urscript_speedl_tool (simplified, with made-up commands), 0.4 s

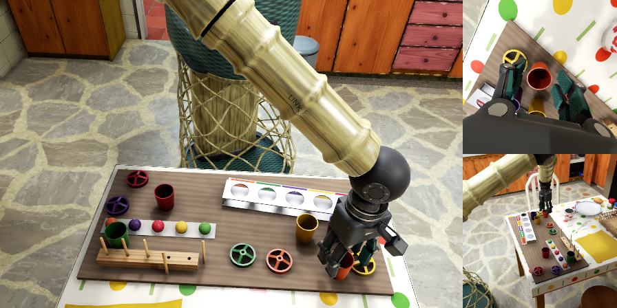R 229 628 385, 0 100 0, -94 0 -35, 60. Camera 1401, 1 68 73, 100 -2 0

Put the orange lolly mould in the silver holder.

speedl(in_tool([0.001, 0.001, 0.017, 0.00, 0.00, 0.00]), a=5)
rq_move(117)
